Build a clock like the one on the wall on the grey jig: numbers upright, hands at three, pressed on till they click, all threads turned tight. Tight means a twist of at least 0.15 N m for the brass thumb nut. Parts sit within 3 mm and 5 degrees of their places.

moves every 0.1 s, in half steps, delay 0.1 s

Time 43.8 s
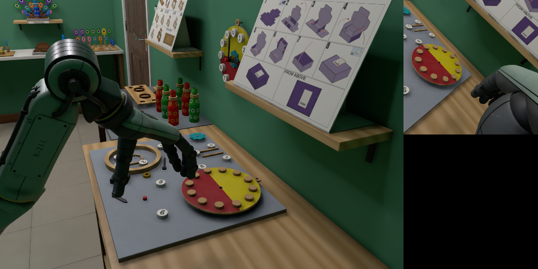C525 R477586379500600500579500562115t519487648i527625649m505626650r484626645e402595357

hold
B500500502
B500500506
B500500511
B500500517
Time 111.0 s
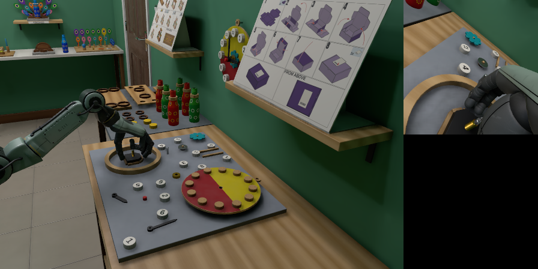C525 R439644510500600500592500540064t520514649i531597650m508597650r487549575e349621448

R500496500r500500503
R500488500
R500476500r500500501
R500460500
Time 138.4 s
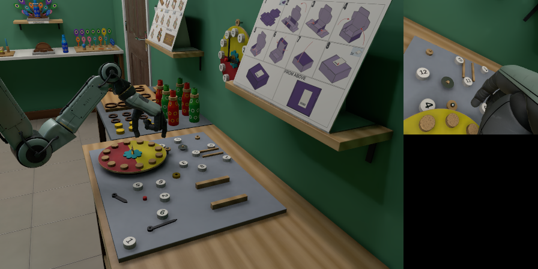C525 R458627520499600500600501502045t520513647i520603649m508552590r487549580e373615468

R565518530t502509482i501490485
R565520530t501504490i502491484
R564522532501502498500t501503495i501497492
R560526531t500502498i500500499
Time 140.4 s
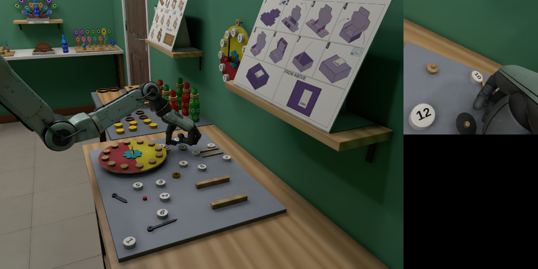C525 R484648534500600500600500500028t521524629i522589630m508553590r487548580e387608477

R500510500
hold
R500500500
Rt501502500i500498500
Rt501505500i501495500
hold
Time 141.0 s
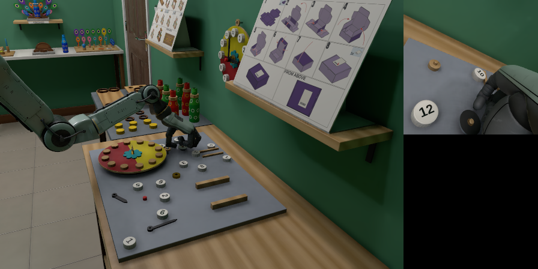C525 R484649534500600500600500500027t522524629i522588630m508553590r487548580e387608477

Rt500504500i500495500
Rt500503500i500495500
hold
Rt500502500i501495500
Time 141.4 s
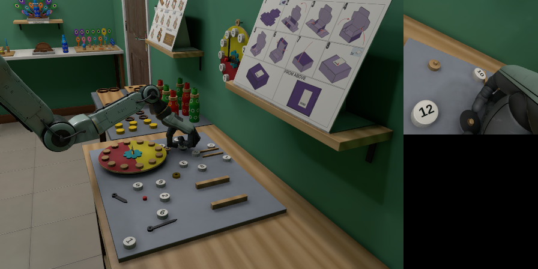C525 R484649534500600500600500500019t522529629i523582630m508553590r487548580e387608477

Rt500499500i500499500r500500499
Rt500501499i500498499m500500497r500500497
Rt500502499i500498499m500500496r500500496
Rt501504499i501496499
Rm500500496r500500496
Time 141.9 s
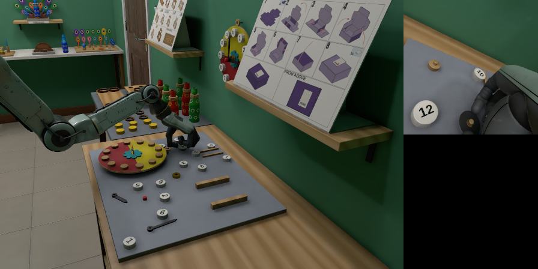C525 R484649534500600500600500500018t522530628i523580630m508553587r487548578e387608477

Rt500503499m500500496
Rm500500496r500500497
Rm500500496r500501497
R500500500
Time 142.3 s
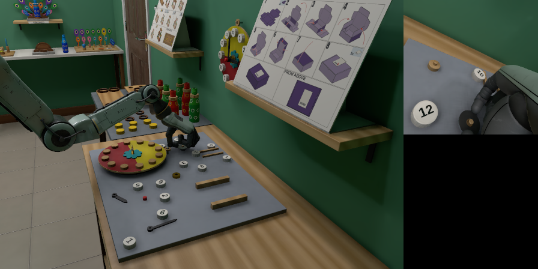C525 R484649534500600500600500500017t523530629i523580631m508553582r487548573e387608477

R500494500m500500497r500501497
R500486500
R500480500m500501498r500501498
R500478500
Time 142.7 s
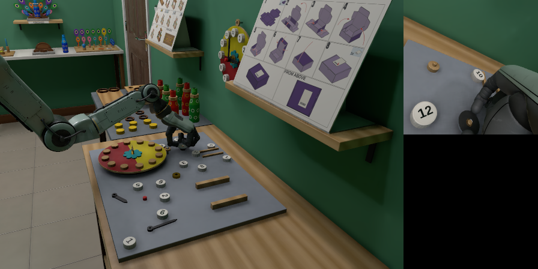C525 R484647534500600500600500500017t523531629i523580631m508553579r487550570e387608477

R500468500
R496458499
R474456488
R450460474
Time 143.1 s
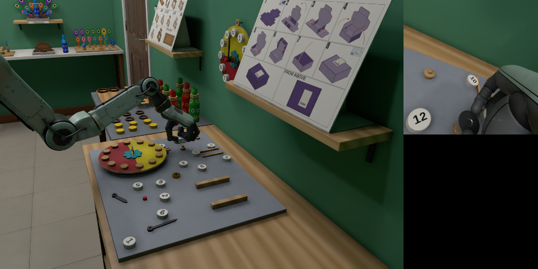C525 R483639533500600501600500500017t523531629i523580631m508554578r487550569e387608477

R429466460
R417472453
R413476453
R413478453
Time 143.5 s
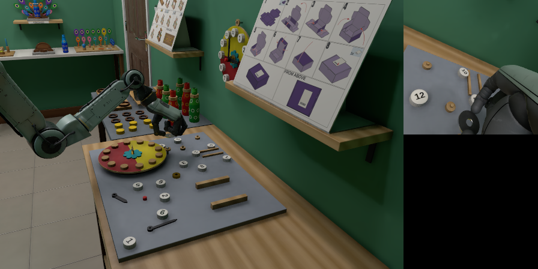C525 R469633526501600501600499500017t523531629i523580631m508554578r487550569e378613472

R411482451
R411488451
R419504455
R431522462
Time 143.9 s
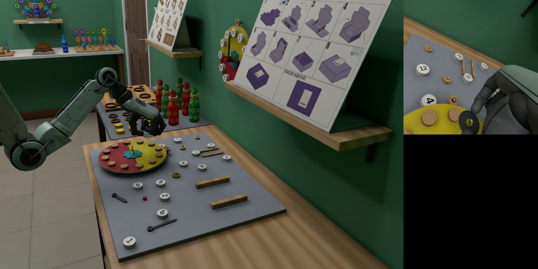C525 R450628516501600501600499500017t523531629i523580631m508554578r487550569e365618462

R452528473
R474524485
R488514493
R496504499499500502500
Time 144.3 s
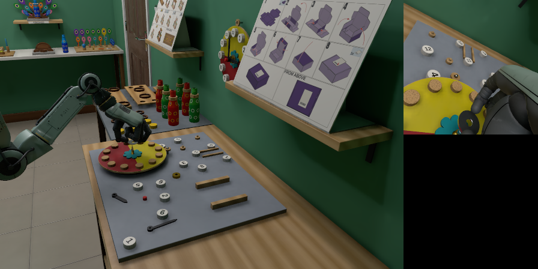C525 R439633509500600501600500500017t523531629i523580631m508554578r487550569e355620454

R500500500
hold
R500502500
R500510500
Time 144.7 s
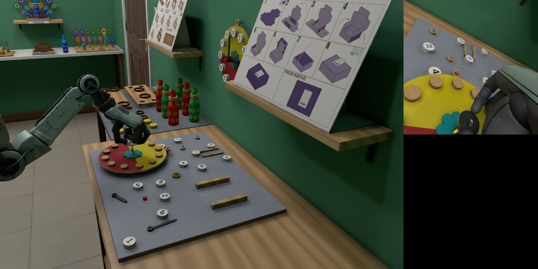C525 R438634509500600500600500500017t523531629i523580631m508554578r487550569e355620454

R500522497
R500532497
R500536500
R500532500
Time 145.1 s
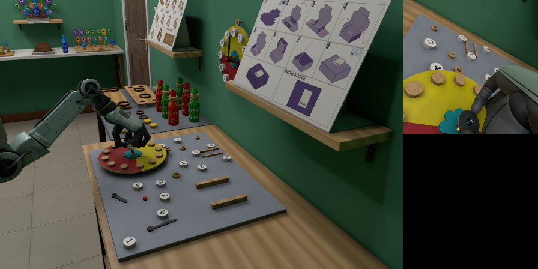C525 R438638509500600500600500500017t523531629i523580631m508554578r487550569e353621452

R500524500
R500514500
hold
hold
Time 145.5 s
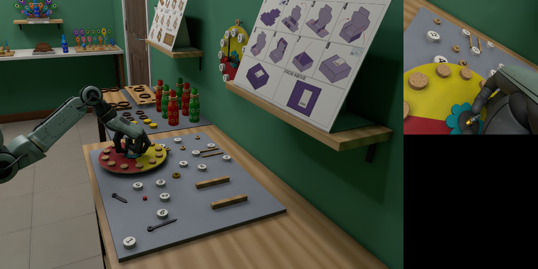C525 R438643509500600500600500500017t523531629i523580631m508554578r487550569e351621450

hold
Rt500501500i500499500
Rt500499500i500501500
hold
Rt500498500i500502500
hold
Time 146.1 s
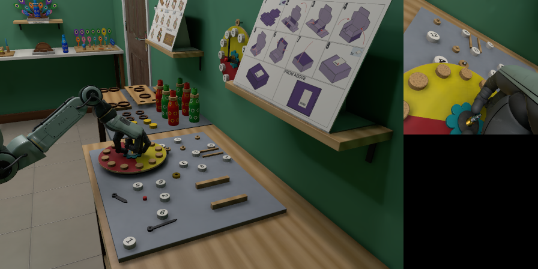C525 R438643509500600500600500500018t523530629i523581631m508554578r487550569e351621450

Rt500497500i499504500
Rt500495500i499508500m500499503r500499503
Ri499508500m500499507r500499506
Rt499498500m500500507r500498507
Ri499503500m500500507r500499507
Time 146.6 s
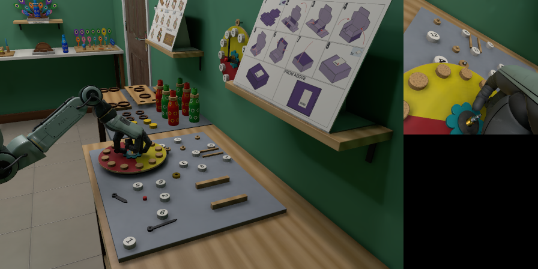C525 R438643509500600500600500500026t523525629i522588630m508553580r487549572e351621450

Ri500499500m500500505
R500496500m500499504r500500503
R500484500i500498500
R500468500
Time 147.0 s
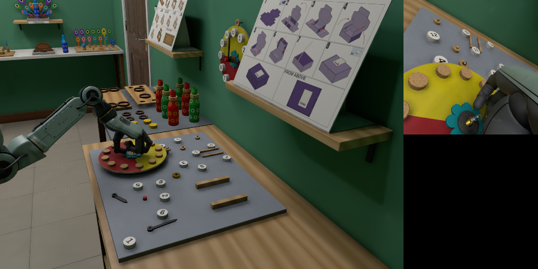C525 R438643509500600500600500500027t522525629i522589631m508552588r487548579e351621450

R500448500
R504436498500496500500t500502500i500498500
R523452487500482500500t500501500i500499500
R544478473499466502500t500503499i500497499m500500499r500500499
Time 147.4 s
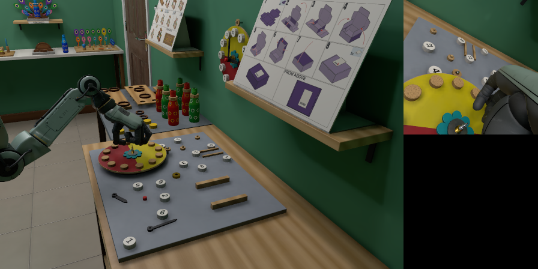C525 R439631509500600500600500503025t522525629i522588630m508552589r487548579e356620454

R557496466500454500500t500501500i500499500m500501501r500500501
R562506462500450500500
R566514460500448500500r500500501
R569518460501444498500i500499500
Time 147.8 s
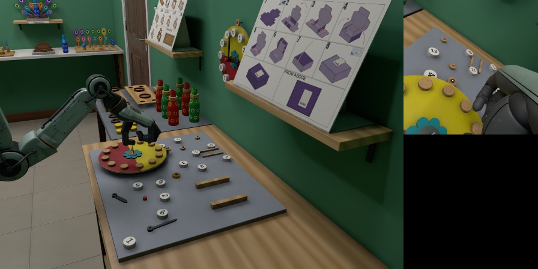C525 R450631502499600500595501532024t522527629i522586630m508553589r487548580e360620453

R570520458501444498500t500502499i500497499m500500498r500500498
R570520458501444498500t500500499i500499500m500499500r500500499
R570522458500444500500t500503499i500498499m500499499r500500499
R570522458498444499500t500500501i500500501m500500501r500500501
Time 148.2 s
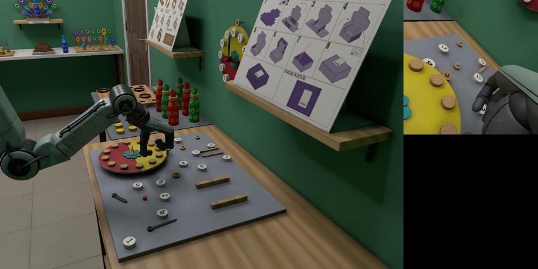C525 R465635493499600500572500569022t522528628i523584630m508553589r487548579e373617452

R563522461500448497500
R555520464501456498500t500499500
R542518475500466500500
R528516484498478499500
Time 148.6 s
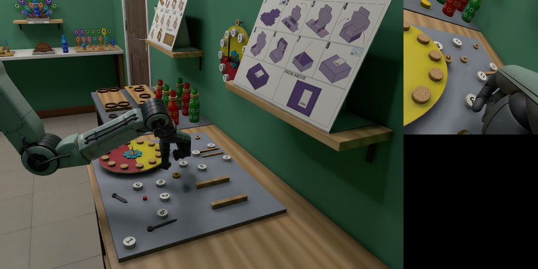C525 R479640484500600500541500591021t522528629i522584631m508553590r487548580e391611449

R513510493498488499500
hold
hold
R493508502500498500500
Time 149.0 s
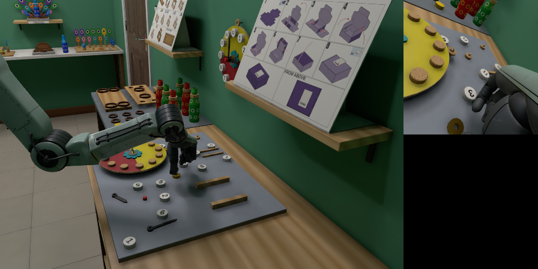C525 R483642482500600500530500595022t522528628i522584631m508553590r487548580e397608448

R490516503500494500500
R490526503500494500500
R495532504500496500500
R497530500
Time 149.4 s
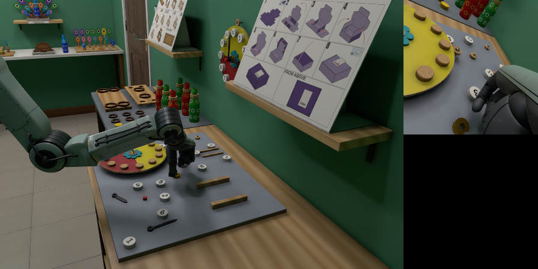C525 R482645483500600500527500596022t522528628i522584631m508553590r487548580e395609448

R500520500
R500510500
R500502500
hold
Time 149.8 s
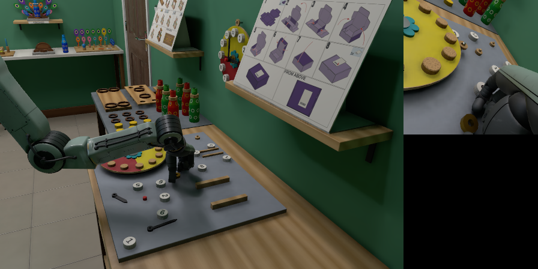C525 R482650483500600500526500597022t522528628i522584631m508553590r487548580e395609448

Rt500501500i500498499
Rt500504501i500494500
hold
Rt500504500i500495500
Rt500503500i501495500
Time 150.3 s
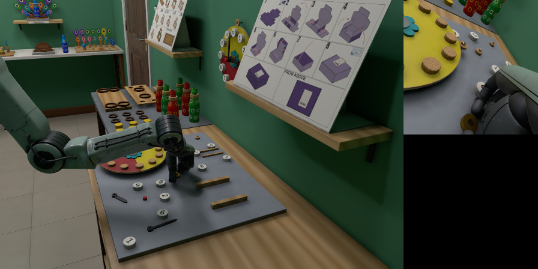C525 R482650483500600500526500597016t522531629i523579631m508553590r487548580e395609448

Ri501495500
Rt500502500i501495500
Rt500499499i500499499
Rt500501498i500498498m500500498r500500498
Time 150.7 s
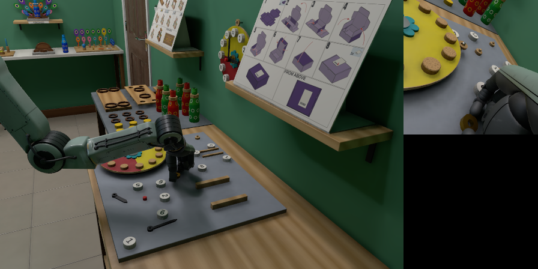C525 R482650483500600500526500597012t522533629i524575631m508553590r487548580e395609448

Rt501502498i500497498m500499496r500500496
Rt501504499
Rm500500496r500500496
Ri501496499m500500496r500500497
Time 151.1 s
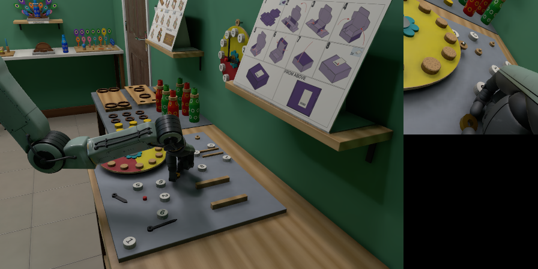C525 R482650483500600500526500597010t523534628i524575630m508552586r487548576e395609448

Rm500500496r500500497
Rt499501499m500500496r500501497
hold
R500494500
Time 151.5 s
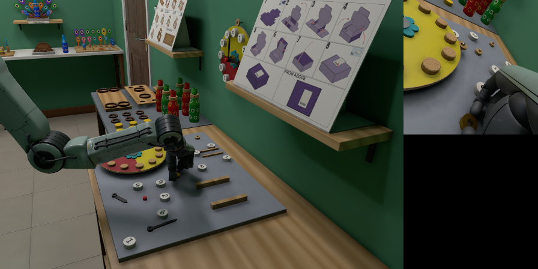C525 R482650483500600500526500597010t523535628i524575631m508552581r487549572e395609448

R500486500m500501499r500501499
R500482500
R500482500t500503499m500501498r500501498
R500488500
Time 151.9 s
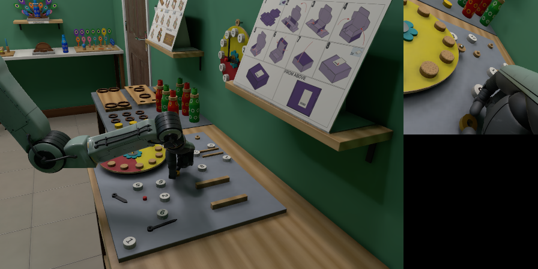C525 R481647483500600500526500597011t523534629i524575631m508553579r487550571e395609448

Ri500495498m500501497r500501497
hold
hold
R500496500
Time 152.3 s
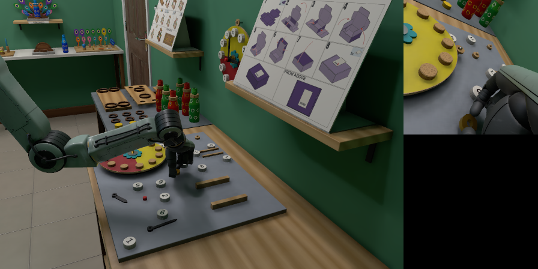C525 R482646483500600500526500597011t523535629i524575631m508554577r487551568e395609448

R500490500e500490500
R500480500e500478500
R500470500e500468500
R500462500e500462500
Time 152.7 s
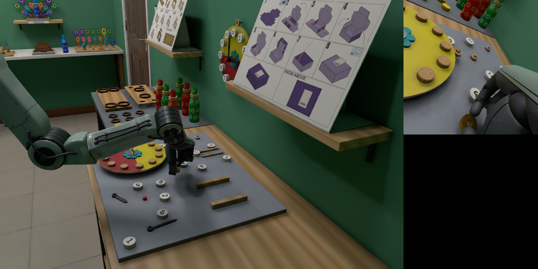C525 R482642483500600500526500597011t523535629i524575631m508554576r487551568e395605448

R500452500e500458500
R500446500e503456500
R500452500e501458498
R500458500e500460500
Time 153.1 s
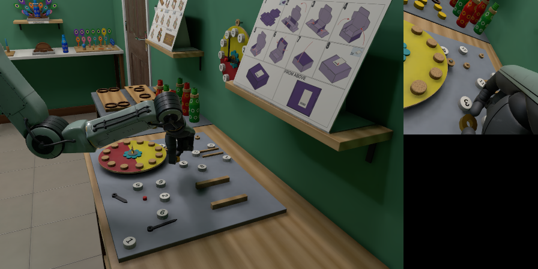C525 R482631483500600500526500597011t523535629i524575631m508554576r487551568e396595448

R497460500e500460500
R500458500e500460500
R500460500e500460500
R500460500e500460500
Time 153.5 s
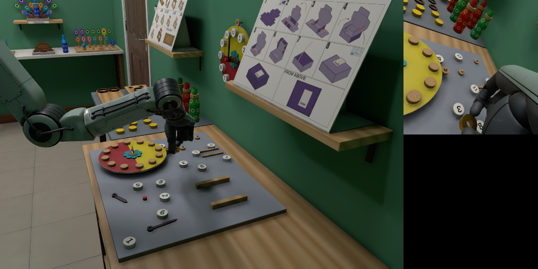C525 R482623483500600500526500597011t523535629i524575631m508554576r487551568e396589448

R500462500e498460499
R500460500e500460500
R500460500e500460500
R500460500e500460500
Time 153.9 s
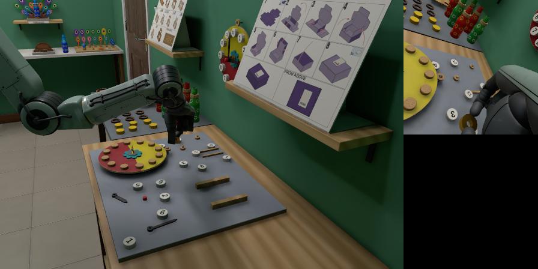C525 R482614483500600500526500597011t523535629i524575631m508554576r487551568e396580448

R500462500e498460499
R500458500e500460500
R499462502e498460499
R500458500e500460500
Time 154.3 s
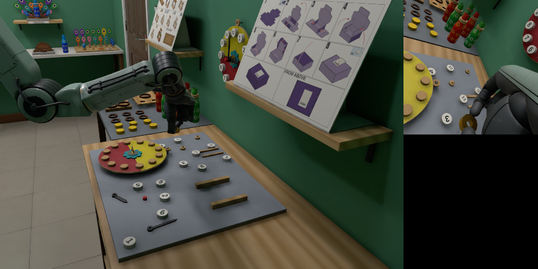C525 R482605483500600500526500597011t523535629i524575631m508554576r487551568e396571448

R498460499e500460500
R500460500e500460500
R500462500e500460500
R500462500e500460500
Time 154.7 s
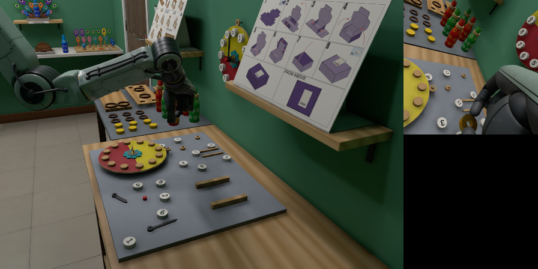C525 R482597483500600500526500597011t523535629i524575631m508554576r487551568e396562448

R500468500e497462500
R500480500e497470500
R500490500e498484499
hold
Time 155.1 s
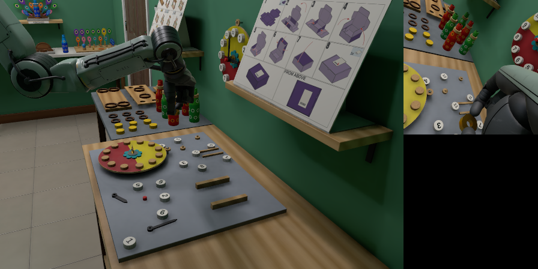C525 R482591483500600500526500597011t523535629i524575631m508554576r487551568e395554448

hold
hold
R497498500500498500500
R491506505500494500500
R480516512500488500500
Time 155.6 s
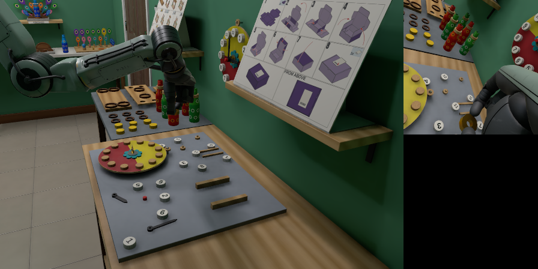C525 R481591483500600500525500597011t523535629i524575631m508554576r487551568e395554448

R467530523500478500500
R455542531500468500500
R443552537500462500500
R439558539500458500500
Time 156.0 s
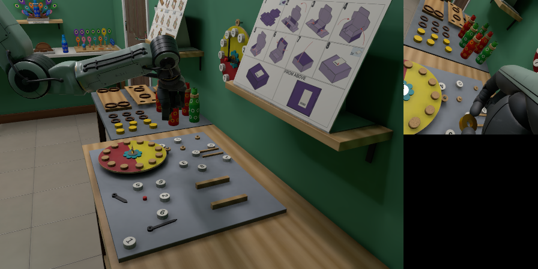C525 R473599488500600500506500600011t523535629i524575631m508554576r487551568e393555450

R437560542502456501500
R435560541502456501500
R435560541500456500500
R437558542500456500500
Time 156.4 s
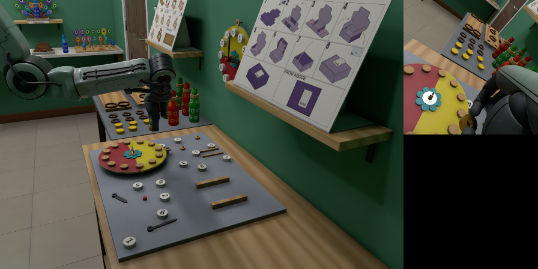C525 R459612497500600500473500596011t523535629i524575631m508554576r487551568e389557453

R437558542500456500500
R438558541502456501500
R443554537502460501500
R450546532500466500500
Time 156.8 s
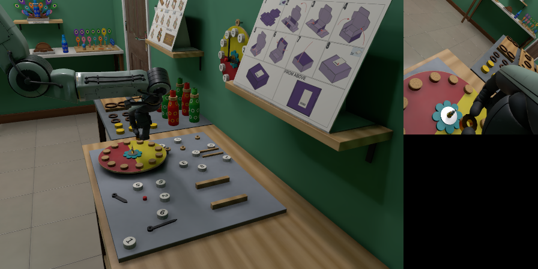C525 R446626507500600500442500582011t523535629i524575631m508554576r487551568e387557458

R463534525500476500500
R478520516500484500500
R489508507
R496502502502498501500
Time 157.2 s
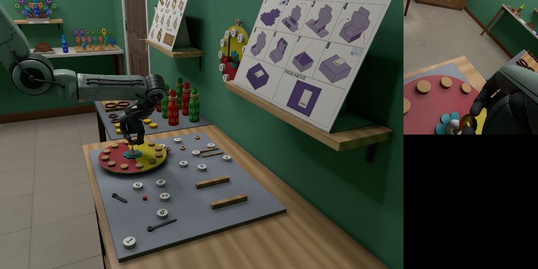C525 R438632511500600500429501571011t523535629i524575631m508554576r487551568e386557462

hold
hold
R503506500
R502512501
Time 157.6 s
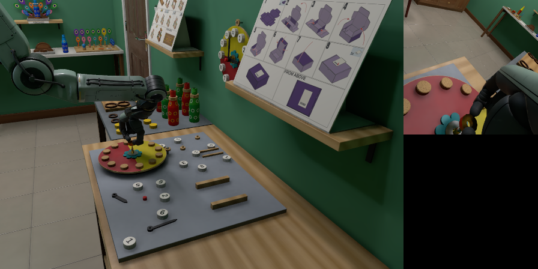C525 R438633511500600500429500571011t523535629i524575631m508554576r487551568e386557462

R500518500
R500522500
R500520500
R500514500
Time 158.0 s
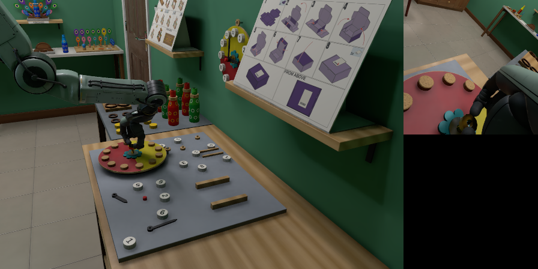C525 R439637511500600500429500571011t523535629i524575631m508554576r487551568e388556462

R500508500
hold
Rt499503497m500500499
hold
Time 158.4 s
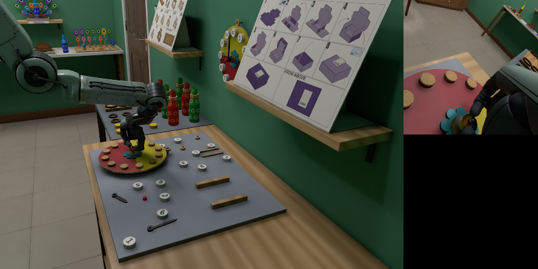C525 R439638511500600500429500571011t523535629i524575631m508554576r487551568e388556463

R500500500500506500500i501495498
R501500498500536500500t499505497i501493497
R501502498498570499500i502492496
R500502497500586500500
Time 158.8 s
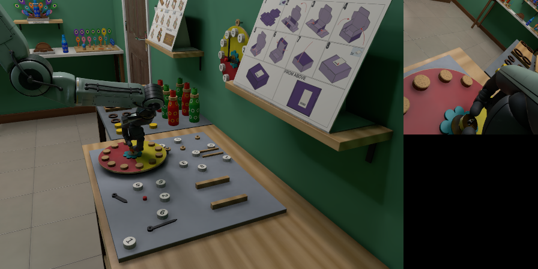C525 R439639511500600499451501587011t522535629i524575631m508554576r487551568e381559459

R500502497501588498500t500505497
R501504496501584498500
R502504497501580498500
R501504498501574498500
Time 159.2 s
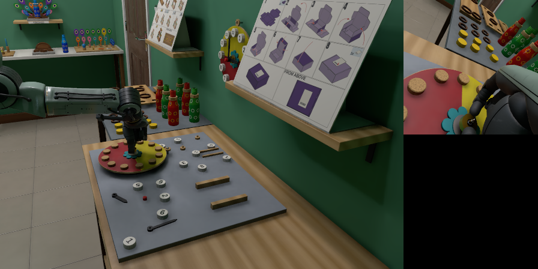C525 R439639510499600500505500600011t522535629i524575631m508554576r487551568e367564453

R500502497500566497500
R500502497500560497500
R500500500501554498500
R498500499501550498500
